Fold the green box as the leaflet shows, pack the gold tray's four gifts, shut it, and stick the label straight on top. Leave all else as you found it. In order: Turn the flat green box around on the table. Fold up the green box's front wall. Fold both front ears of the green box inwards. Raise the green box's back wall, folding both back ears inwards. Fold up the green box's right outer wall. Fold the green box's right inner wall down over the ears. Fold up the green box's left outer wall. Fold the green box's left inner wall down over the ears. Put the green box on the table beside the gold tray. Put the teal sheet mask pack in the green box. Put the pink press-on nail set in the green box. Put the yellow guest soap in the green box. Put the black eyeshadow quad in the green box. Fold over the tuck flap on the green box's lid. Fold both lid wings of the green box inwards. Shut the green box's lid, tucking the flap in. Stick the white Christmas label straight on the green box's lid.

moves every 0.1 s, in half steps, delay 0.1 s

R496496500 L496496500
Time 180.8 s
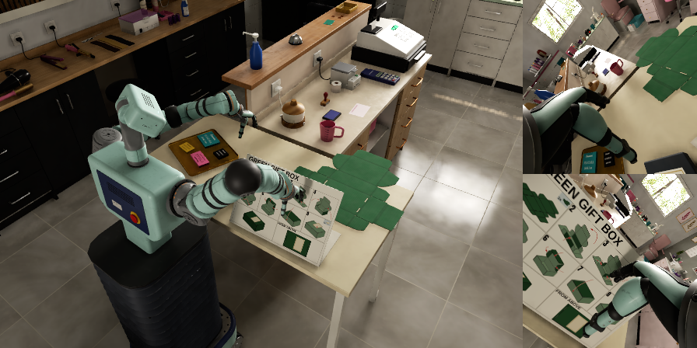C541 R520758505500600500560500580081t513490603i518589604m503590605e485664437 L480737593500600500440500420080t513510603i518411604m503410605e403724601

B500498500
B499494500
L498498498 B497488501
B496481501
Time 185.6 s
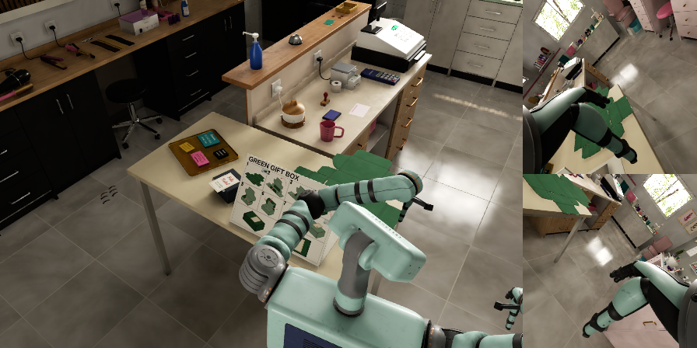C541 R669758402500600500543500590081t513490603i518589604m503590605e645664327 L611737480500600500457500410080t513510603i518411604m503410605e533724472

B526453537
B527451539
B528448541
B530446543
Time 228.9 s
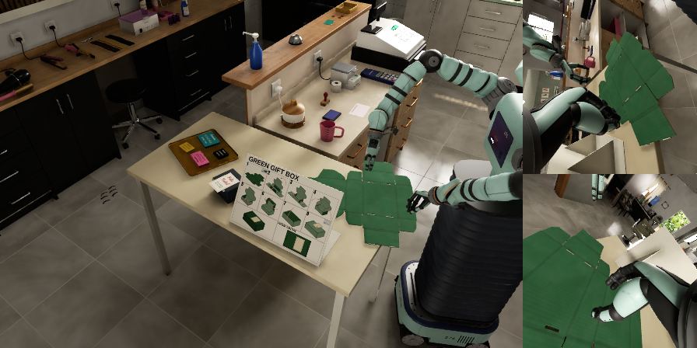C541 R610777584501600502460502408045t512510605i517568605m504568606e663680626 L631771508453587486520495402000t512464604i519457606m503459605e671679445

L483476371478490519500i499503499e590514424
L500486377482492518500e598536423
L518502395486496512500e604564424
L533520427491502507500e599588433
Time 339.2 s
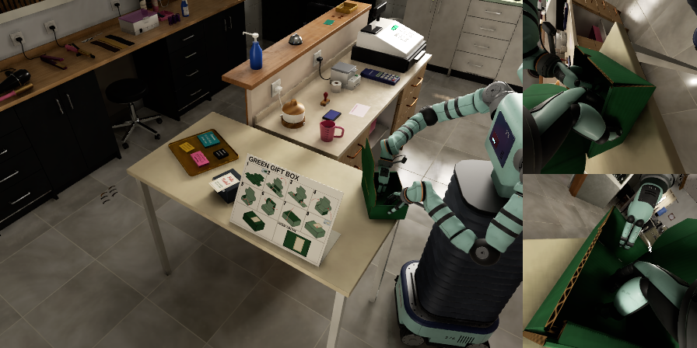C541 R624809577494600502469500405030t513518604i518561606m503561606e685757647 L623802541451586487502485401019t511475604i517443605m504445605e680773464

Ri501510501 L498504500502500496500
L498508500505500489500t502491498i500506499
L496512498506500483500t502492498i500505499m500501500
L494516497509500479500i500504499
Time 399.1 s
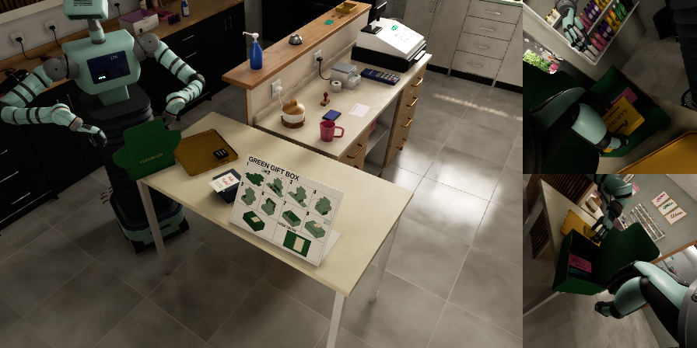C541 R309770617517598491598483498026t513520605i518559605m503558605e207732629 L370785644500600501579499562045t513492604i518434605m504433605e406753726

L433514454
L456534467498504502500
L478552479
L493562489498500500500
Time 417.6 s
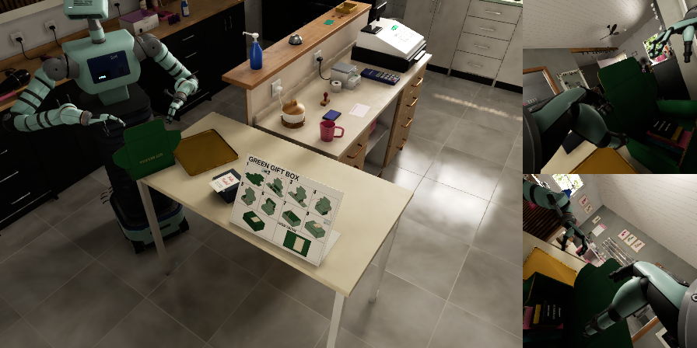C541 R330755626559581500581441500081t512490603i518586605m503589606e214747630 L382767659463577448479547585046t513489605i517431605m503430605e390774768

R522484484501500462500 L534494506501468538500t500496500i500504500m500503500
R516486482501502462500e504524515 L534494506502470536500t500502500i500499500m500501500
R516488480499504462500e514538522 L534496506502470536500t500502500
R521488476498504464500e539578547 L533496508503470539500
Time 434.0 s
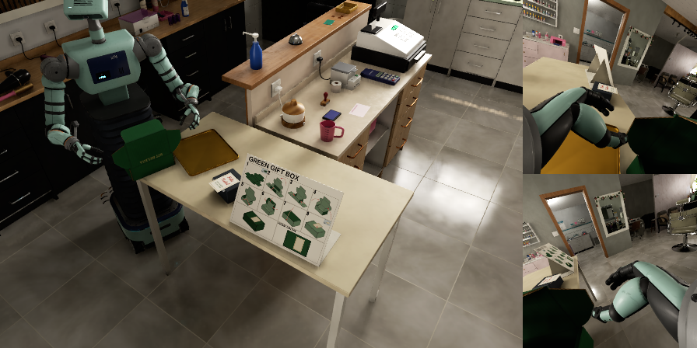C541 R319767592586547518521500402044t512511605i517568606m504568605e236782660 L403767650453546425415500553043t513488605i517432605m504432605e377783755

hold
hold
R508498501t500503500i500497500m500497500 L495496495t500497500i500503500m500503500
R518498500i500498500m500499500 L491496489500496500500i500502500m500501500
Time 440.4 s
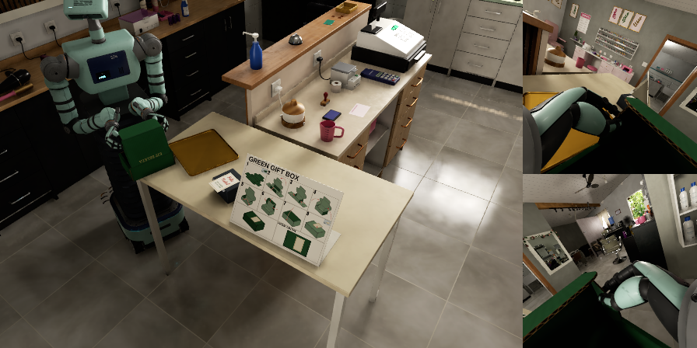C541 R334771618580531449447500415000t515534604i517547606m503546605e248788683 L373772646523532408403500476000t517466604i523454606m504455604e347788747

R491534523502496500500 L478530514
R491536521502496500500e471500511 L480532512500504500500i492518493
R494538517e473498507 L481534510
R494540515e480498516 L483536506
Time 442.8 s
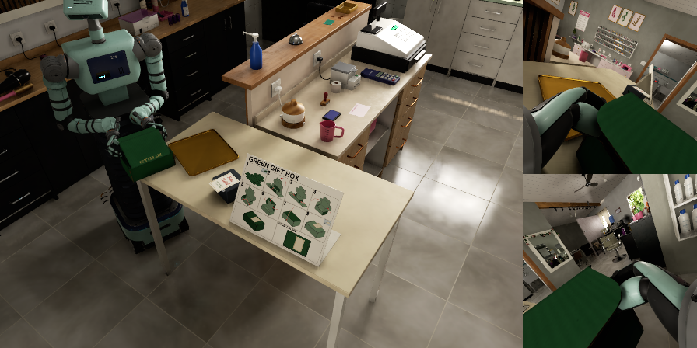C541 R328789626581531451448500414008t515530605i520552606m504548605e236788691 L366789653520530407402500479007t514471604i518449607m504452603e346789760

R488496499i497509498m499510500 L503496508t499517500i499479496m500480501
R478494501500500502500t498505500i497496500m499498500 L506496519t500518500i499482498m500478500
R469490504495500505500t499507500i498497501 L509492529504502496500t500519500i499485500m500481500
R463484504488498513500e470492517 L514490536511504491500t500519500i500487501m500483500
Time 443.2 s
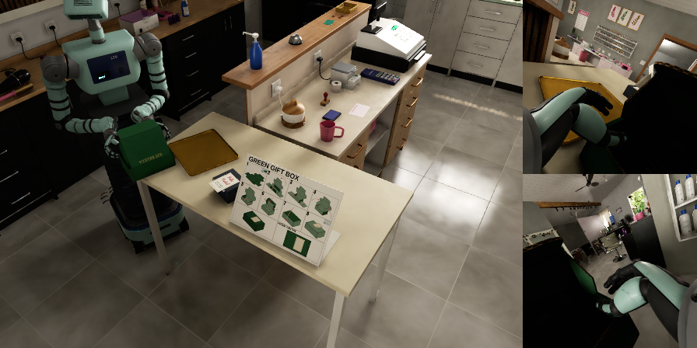C541 R325789626581531451449499414018t513526605i518557605m504556605e234788691 L367789655519531407402500480050t513490605i518426604m504428605e347789762

R470476502479494528500t500506500i500494500m500495500 L517486528525510479500t500517498i500487500m500485500
R480468500469490543500t500505500m500495500 L518482514540516468500t500511498
R486464498462490548500t500505500i500493500m500495500 L521482507547518461500e551496496
R488464497460490550500t500505500i500494500m500494500 L522482503549518459500m500499500e556494490
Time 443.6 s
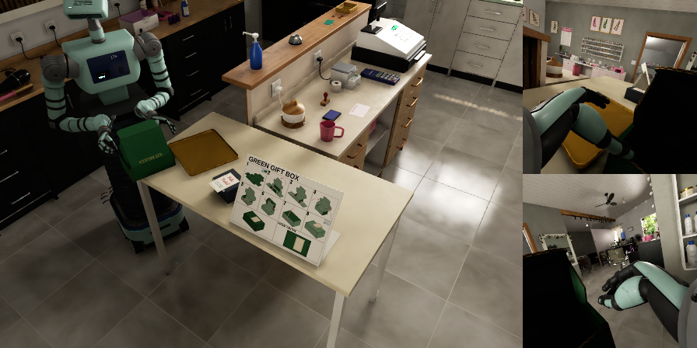C541 R319784626575541449457471414005t513533605i517551606m503549605e227786690 L371787661518548414403521492080t513509603i517411604m504411605e353788767

R488464497460490550500i500494500m500495500 L520482504551518458500e552494486
R486464498460490550500i500493500m500495500 L520480504551518458500e550492484
R486464500460490550500t500505498i500496498m500498499 L518482504549520459500e549490482
R486462500460488550500t501508497i500494498m500498499 L517482506549520459500e547488479
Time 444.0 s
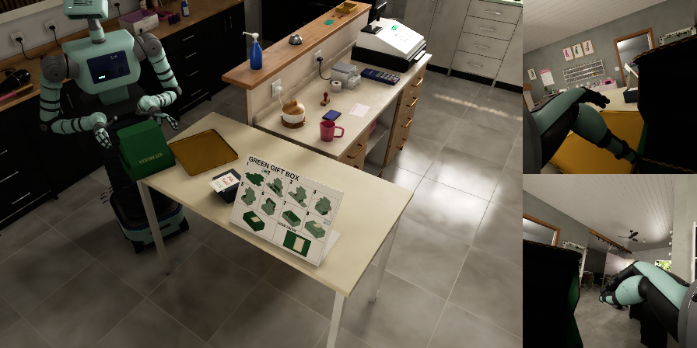C541 R315777625562550440482434427000t513536605i517545606m503543606e220783680 L376784662526571434415549519080t513511603i517411604m504410605e364786764

R486464500460488552500t501507498i500496498 L517484506551518458500e547488477
R488464501462488550500t500504499i500497499 L518484504549520458500e545486475
R494462501464486546500 L518484500545524461500e555480480
R505458505469480543500 L517484496540530467500e568470484
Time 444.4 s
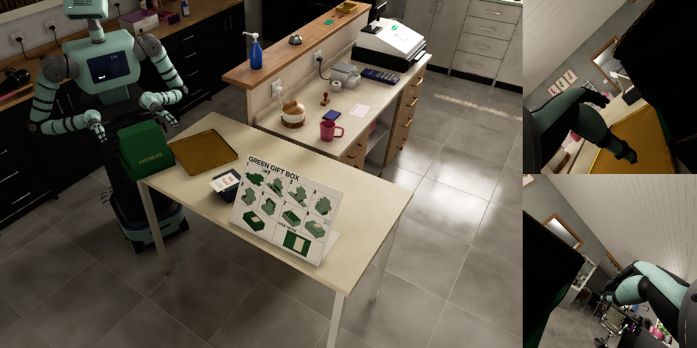C541 R312769625548552429517415450000t512537605i518545606m503543605e213777667 L380781664542580458438559552080t513511603i517411604m504410605e375783760

R531444508482468532500 L518484486529544473500
R555436513495456524500 L519486478520556482500
R563442515502456518500e526482449 L519486478514554488500
R557448515506460515500e547556546 L514488482509546491500
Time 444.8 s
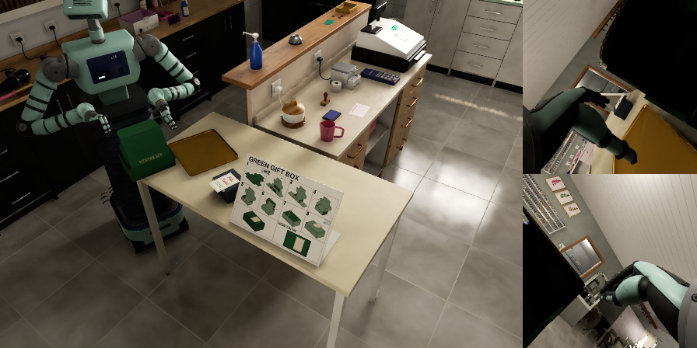C541 R320758627554555436547418469000t512537605i518545606m503543605e213767649 L384778660544580460473555579080t513511603i517411604m504410605e394772758

R549448514505464511500e566578572 L512488483509544493500
R550456522502470504500e570540520 L513486479511552491500
R561474531502478504500 L515484474513560489500
R566496534504488502500 L518486468515564490500
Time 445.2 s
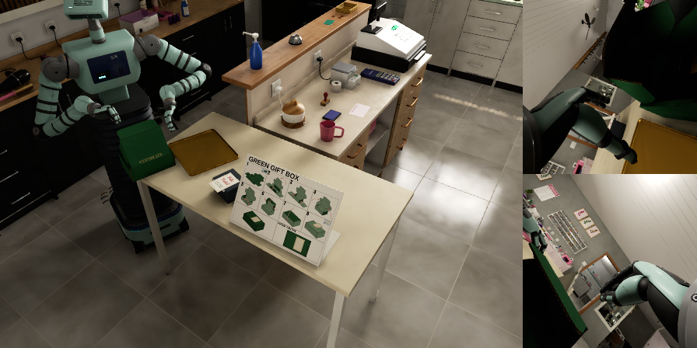C541 R333749632563561452560422480000t512537605i518545606m503543605e225777655 L387776655534581452509548587080t513511603i517411604m504410605e412753759

R564510538502494500500 L516488464513566491500
R550512536 L505492456504566498500
R533508528 L490498444493566507500
R514502516 L482506433486566512500
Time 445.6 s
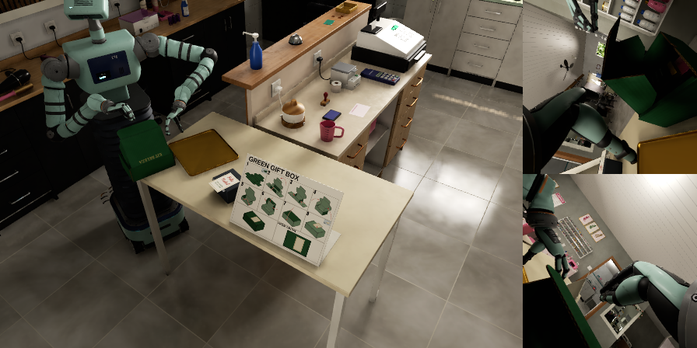C541 R346751639564562455561423482000t512537605i518545606m503543605e240781656 L389775645513583445552542575080t513511603i517411604m504410605e422729753

R502500504 L478512427486564514500e488456382
L477514425486564514500
R496498500 L472516426486564514500
L466514433486554514500
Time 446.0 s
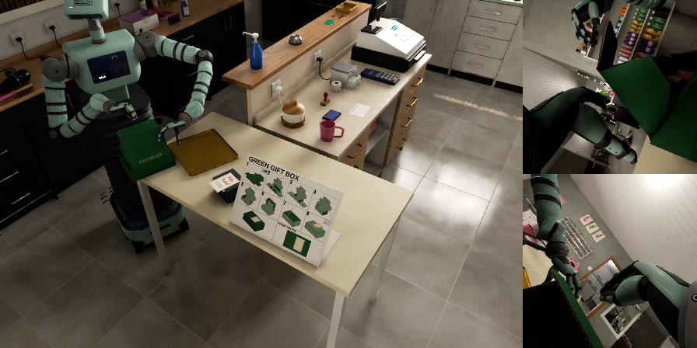C541 R347751640564562455561423482000t512537605i518545606m503543605e243782658 L383778629475575439575555537080t513511603i517411604m504410605e420720729

L456512444488542515500
L447510457490526513500
L440510467491512511500
L447508474493504509500
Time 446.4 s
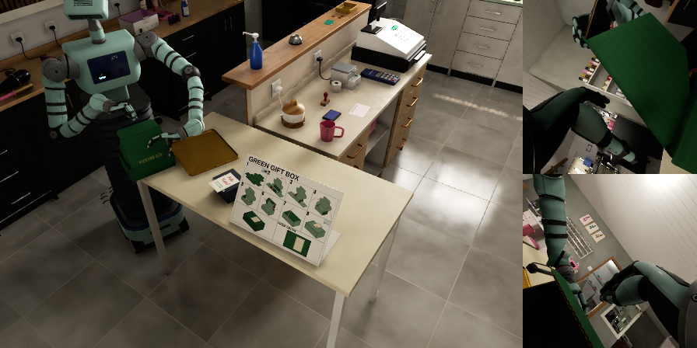C541 R347751640564562456561423482000t512537605i518545606m503543605e243782658 L372782617451566443576565510080t513511603i517411604m504410605e405730706

L462506481495502505500
L481502492
L494498499500500502500
hold
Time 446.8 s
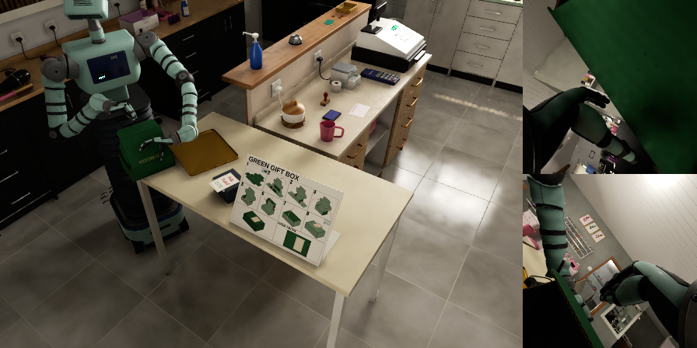C541 R347751640564562456561423482000t512537605i518545606m503543605e242782658 L365783613448563442573568507080t513511603i517411604m504410605e398735701

hold
hold
hold
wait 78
R500504502 L496498504498500498500
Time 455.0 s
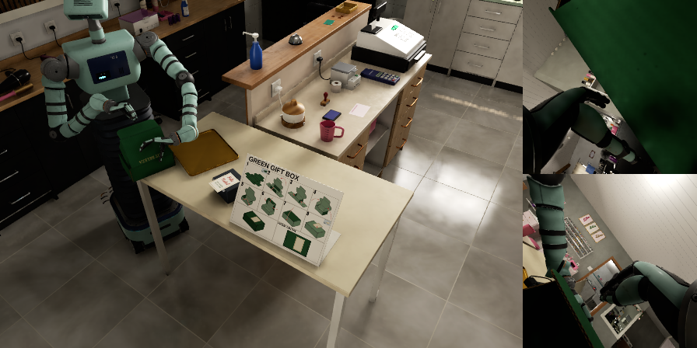C541 R347751640564562456561423482000t512537605i518545606m503543605e242782658 L366783613447563442573568507080t513511603i517411604m504410605e398736701

R500512504 L491498505496502496500
R497518508 L489498507493504491500
R497524510 L487500507491504489500
R495526509 L487500507491504491500
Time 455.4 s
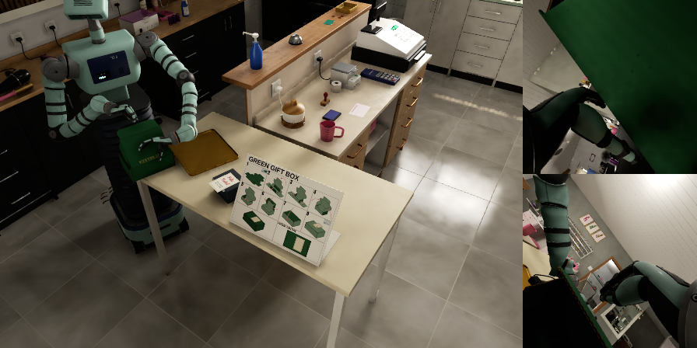C541 R347755641564562455561423482000t512537605i518545606m503543605e241782660 L364784614449563441576565503080t513511603i517411604m504410605e399735701

R493526509 L489500507491506491500
R492524513e480502512 L493500507493508493500
R490524517 L495500507493508493500
R488522517 L495500507491508493500
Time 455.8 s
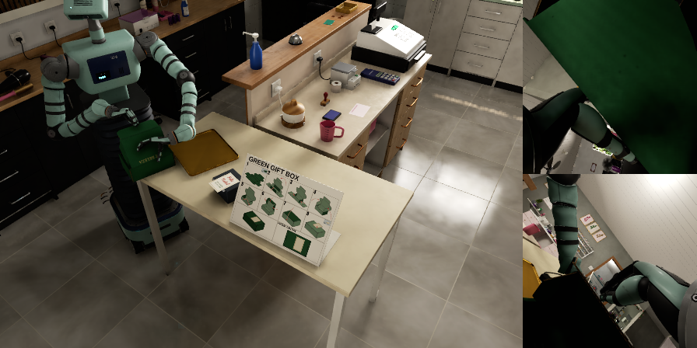C541 R346761643565562455561423482000t512537605i518545606m503543605e237783664 L362784615450562440580560496080t513511603i517411604m504410605e399735701

R488522517i500498499 L497500508491508493500
R488524517t500503498 L497502508493508493500
R490524515500500498500 L497502508493508495500i501500500
R490524513 L497500508493508495500
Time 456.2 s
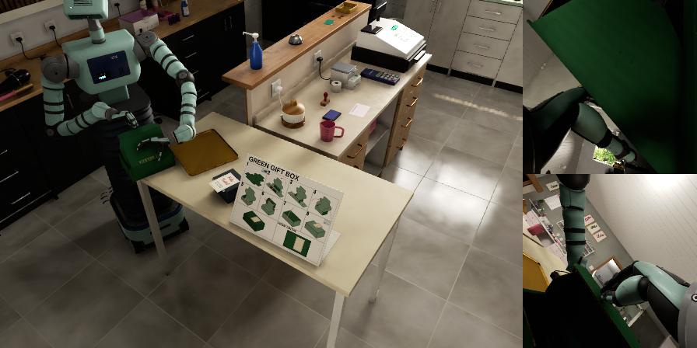C541 R343767647565562455561423481000t512537604i518545605m503543605e231784671 L362785616450561438583555486080t513511603i517411604m504410605e398735700

R493526511498500498500 L499502506492506497500
R495526509 L499502506494506497500
R497526506498498498500 L499502506496504500500
R500526500498498496500i500497499 L498502504500502502500i502500500
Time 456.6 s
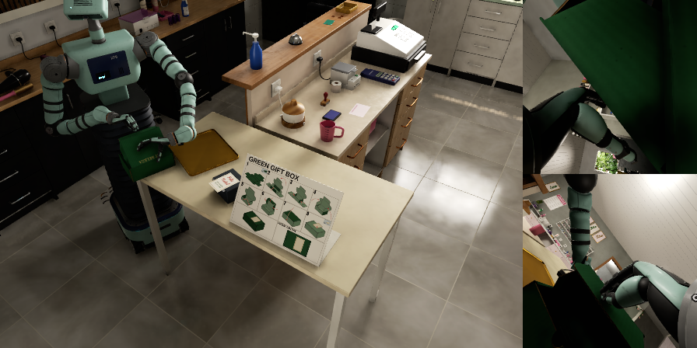C541 R342773648566561455560422482000t512537604i518545605m503543605e229785675 L362786617448559438583553481080t513511603i517411604m504410605e397736700

R505526493498500496500 L498502502502500504500
R510524487498500496500t501503499 L498502502501498506500
R510522485499500494500t501508498i499495498m500498499 L498502502501498506500i501501500
R510522485499500494500t502513496i498491497m500497499 L498504502500498504500
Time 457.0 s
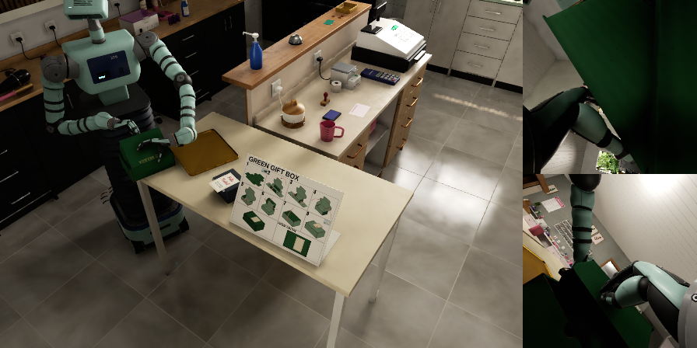C541 R343778646568558455557420484000t513537604i519545605m503543605e228785679 L361787617446557438581556482080t513511603i518410604m504410605e396737699

R510524487499502494500t502514495i498491496m500496498 L498504502498500504500
R505524491 L496506504496502498500i500502500
R502526498500500498500t502512495 L495508505493504489500i500504501
R495524505 L493508505490504479500i501506502
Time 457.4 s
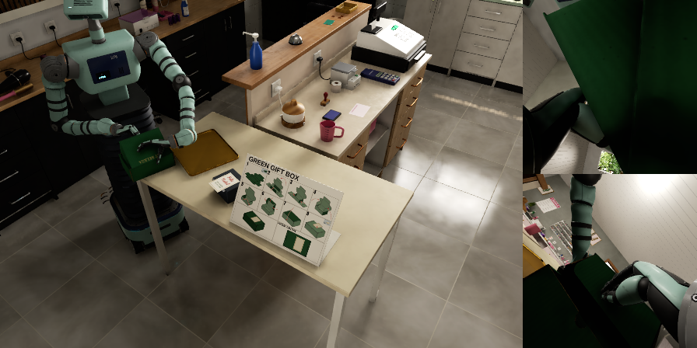C541 R345784644570555454554417484000t512539604i517545605m503541604e231787686 L361789617446556438581556480080t513511603i517410603m504410605e394739699

R493520511t501504498i501496499m501500500 L491508505489502473500i501508503
R493510511t501501499i501498500m500501501 L491510505491500473500i502510503
R493502511m500502501 L492508503492500479500i503511503
L494506501495500487500i503511503
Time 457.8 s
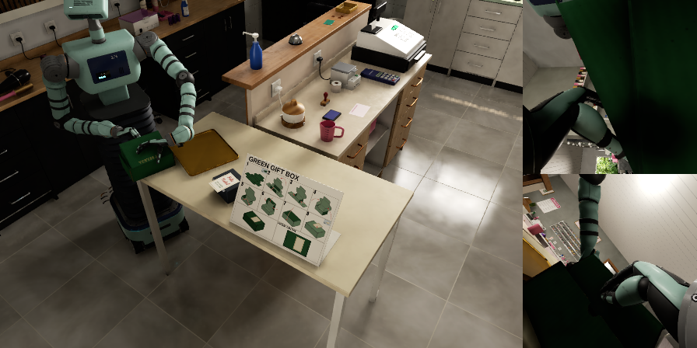C541 R344788646570554454554417484000t512538604i518545606m503541604e232787693 L360790618455560434588540476080t513511603i515412604m504410605e398736701

Li504512503
Li504512503
hold
L500504498501500494500i504511502
R498494502m500502501 L502506500501502488500i505511502
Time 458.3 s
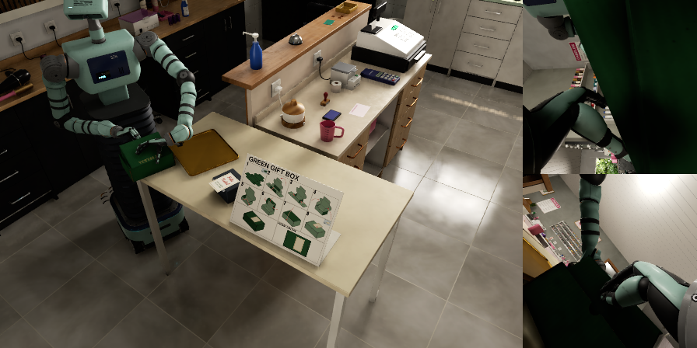C541 R343788647570555454554417484000t512537604i518545606m503541604e231787694 L359790618456560433589538475080t513511603i515415605m504410605e399735702

R493492507 L502510500502506480500
R488490513 L504512502501506474500e501470488
R484486516 L504510504497506471500i505510502
R468482512502498504500 L504506504495504475500
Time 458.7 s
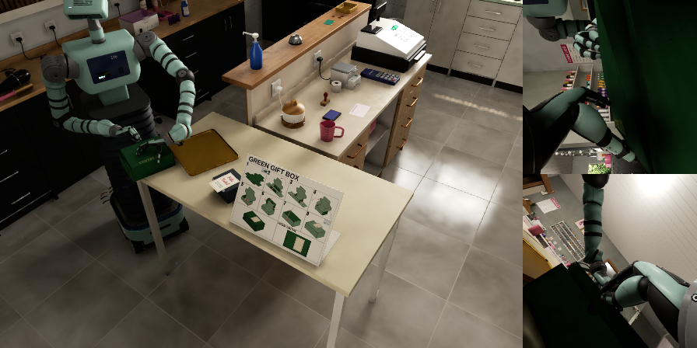C541 R342787648570555454554417484000t512537604i518545606m503543605e230786695 L360792618461566436592528473080t513511603i518419606m504410605e399731700

R449478504505496511500m500499500 L502504504496502481500
R432472492510494517500e412460395 L502504504497500490500i502506501
R425472483512494520500e410446391 L502506502499500494500i503506501
R437476485508494515500
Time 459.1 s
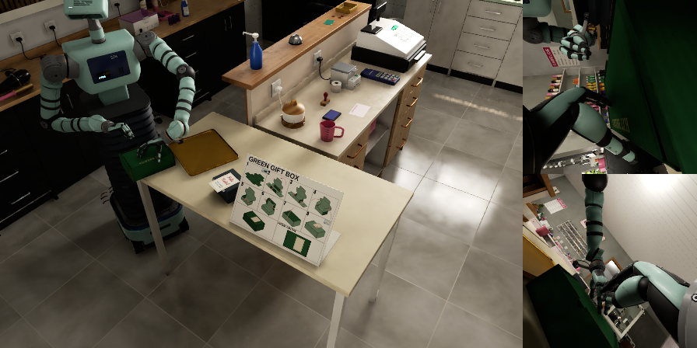C541 R331783649567562458560422482000t512537604i518545606m503542605e216781682 L360793619468568434594516471080t513511603i517420606m504410605e401727700

R457482491507496511500 Li504505501
R478488495
R496494500500500502500
R502498502 L500504502i505505501
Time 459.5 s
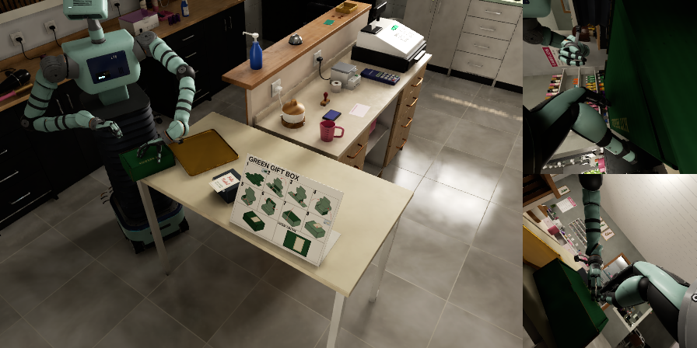C541 R321780646562569464567429480000t512537604i518545606m503542605e205773671 L360793619468568434594516470080t513511603i517419606m504410605e401727700

hold
R500496502 Li505504501
R500486502e502498518 L500494502e498498504
R500470500e506488535 L500476502e495490507
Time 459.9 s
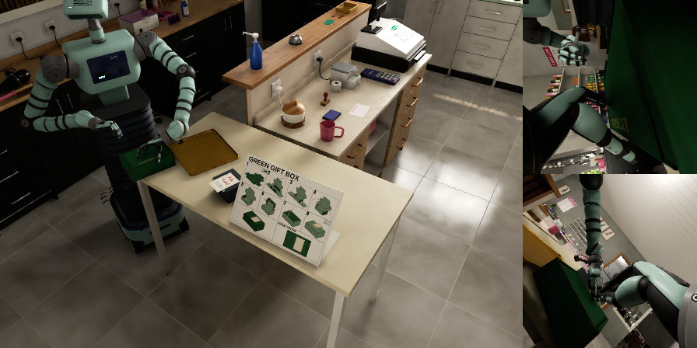C541 R321780646562569463568429480000t512537604i518545606m503542605e205773671 L360793619468568434594516471080t513511603i517419606m504410605e401727700

R500456502e508474537 L500458502i504502500e493476509
R500448504e508468531 L500446504i499493499e495468509
R500448504e507468525 L500448504i497489498e495470509
R500456502i500497499e508466521 L500456502i496491497e491474507
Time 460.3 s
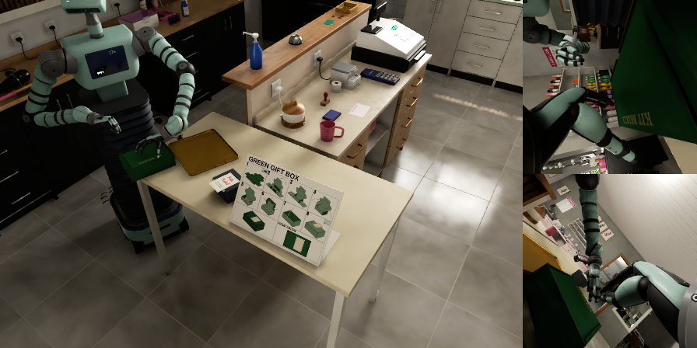C541 R321771646562569464568429480000t512537604i518545606m503542605e206768677 L360785619469569434594514470080t513511603i521420607m504410605e400722702

R500462500e506466521 L500462502e489476505
R500474500e505466525 L500472500e486482502
R500488502e505482523 Le490498503
Li500499500
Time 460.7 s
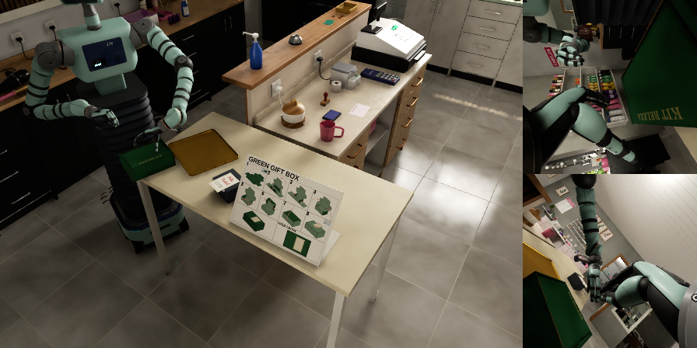C541 R321763646562569464568429480000t512537604i519545606m503542605e207761682 L361777619469569434594514470080t513511603i518412604m504410605e398717703

hold
L500494502
Ri499497499
R498496500i499498499 L500494502500498500500
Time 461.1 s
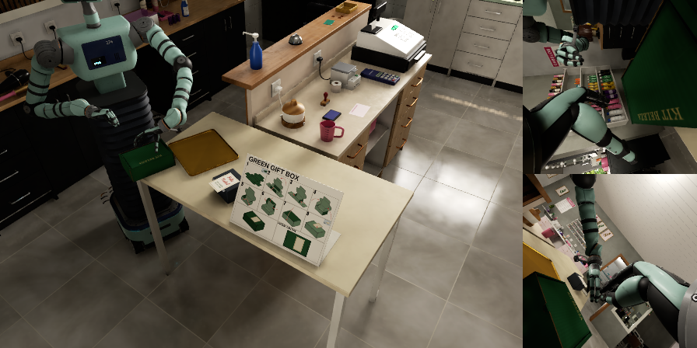C541 R321763646562569464568429480000t512537604i519545606m503542605e208760684 L361777619469569434594514470080t513511603i518410604m504410605e398717704

R495496493502498504500t500498500i500502500m500504500 L503492508504492502500
R492496485505494509500t500489501i500509500m500510500 L506490517509484505500
R485496470509488513500t500483500i500514500m500511500 L513484528515468510500
R479494455510484517500i499511500m500512501 L520480537520456515500
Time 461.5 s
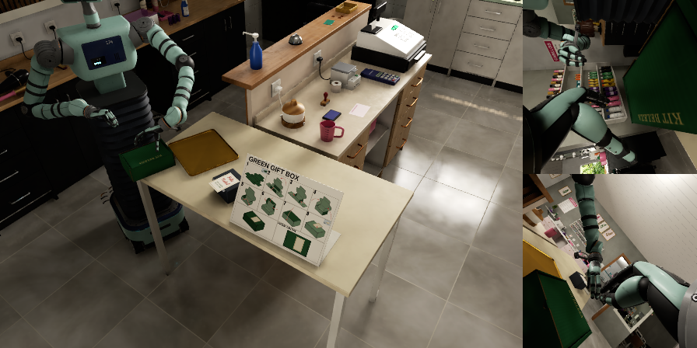C541 R320763644561572466570432480000t512534604i518547606m503546605e206758678 L361776620472571435596517477080t513511603i518411604m504410605e401717706

R476492447512480522500t500491500 L521476543524450517500
R475492443511478525500m500505500 L523476545526446517500
R475492441513478526500 L523476545526446515500
R475494443513478526500 L523474543526446517500
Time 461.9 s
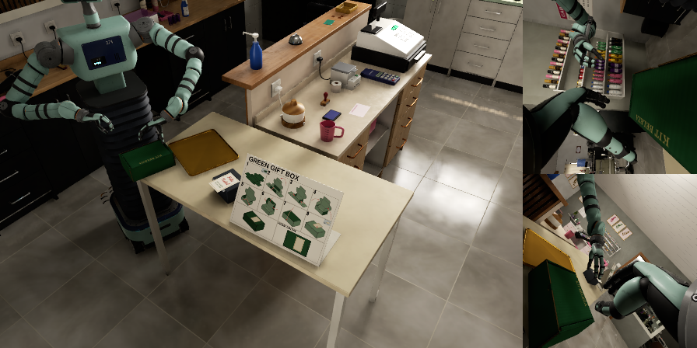C541 R315763633552583481582445487025t512520604i517558606m503558606e200738650 L367772629487579441594528518080t513511603i518411604m504410605e412711719

R476494447513480524500 L525474543526446517500
R478494451512482522500 L525476543526446517500
R484492466508486515500 L525478541524446515500
R487490474505494511500 L526478539522446515500t500497501i500507501m500503500
